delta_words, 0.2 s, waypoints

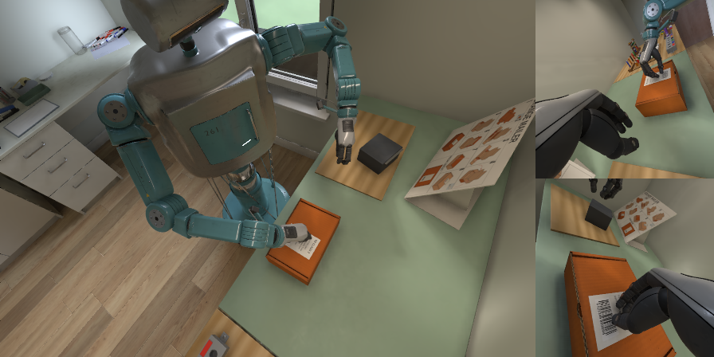R -22 787 263, -1 99 10, 99 -1 13, 10, tips 15 34 125, 21 59 126, 4 59 124. L 150 704 514, -10 98 -19, -4 19 98, 19, tips 15 -30 124, 21 -64 125, 4 -64 125. Base. Camera 1638, -12 84 53, 99 15 0

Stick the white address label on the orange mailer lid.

R left 2 tipaway 0 open 1t500500500i500500500m500501501 L right 0 close 1t500500500i501501500m500500500 B500500500
